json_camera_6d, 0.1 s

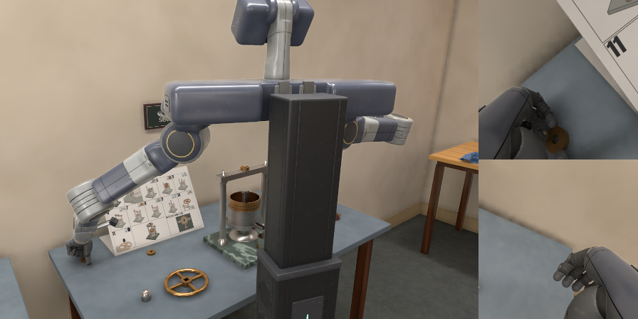R 293 -52 1562, -2 96 28, -35 -27 90, 54, tips 15 12 124, 21 81 125, 4 81 125, -13 82 122, -27 84 110. L -565 374 1328, -2 96 28, 62 23 -75, 18, tips 16 -22 107, 17 -68 108, 6 -43 75, -10 -40 66, -21 -39 59. Base. Camera 740, 2 -96 -28
{"right": {"position": [0.293, -0.052, 1.562], "rotation": [-0.936, 0.078, -0.343, -0.351, -0.269, 0.897], "gripper": 0.054, "thumb": [0.015, 0.012, 0.124], "index": [0.021, 0.081, 0.125], "middle": [0.004, 0.081, 0.125], "ring": [-0.013, 0.082, 0.122], "little": [-0.027, 0.084, 0.110]}, "left": {"position": [-0.565, 0.374, 1.328], "rotation": [0.783, -0.157, 0.601, 0.621, 0.233, -0.748], "gripper": 0.018, "thumb": [0.016, -0.022, 0.107], "index": [0.017, -0.068, 0.108], "middle": [0.006, -0.043, 0.075], "ring": [-0.010, -0.040, 0.066], "little": [-0.021, -0.039, 0.059]}, "base": [0.000, 0.000, 0.000]}

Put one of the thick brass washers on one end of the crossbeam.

{"right": {"position": [0.293, -0.052, 1.562], "rotation": [-0.936, 0.078, -0.343, -0.351, -0.269, 0.897], "gripper": 0.054, "thumb": [0.015, 0.013, 0.124], "index": [0.021, 0.081, 0.125], "middle": [0.004, 0.081, 0.125], "ring": [-0.013, 0.083, 0.122], "little": [-0.027, 0.084, 0.110]}, "left": {"position": [-0.565, 0.375, 1.328], "rotation": [0.783, -0.157, 0.601, 0.621, 0.232, -0.748], "gripper": 0.020, "thumb": [0.016, -0.019, 0.106], "index": [0.018, -0.063, 0.108], "middle": [0.006, -0.043, 0.075], "ring": [-0.010, -0.040, 0.066], "little": [-0.021, -0.039, 0.060]}, "base": [0.000, 0.000, 0.000]}
